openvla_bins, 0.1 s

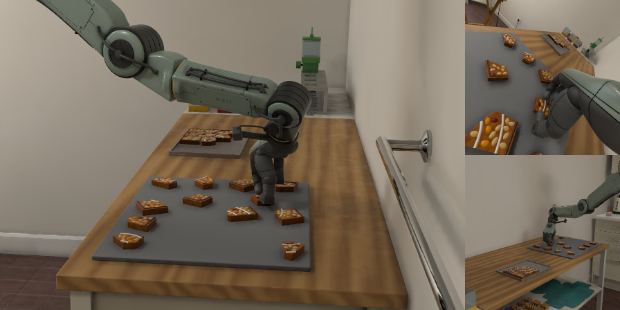R 64 94 1536, -2 96 27, -15 -27 95, 19, tips 22 29 129, 23 81 130, 8 52 89, -13 48 80. Base. Camera 513, 1 -96 -26

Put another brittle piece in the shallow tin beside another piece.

128 128 128 128 128 128 7 129 129 128 129 128 127 128 128 128 128 128 128 128 128 128
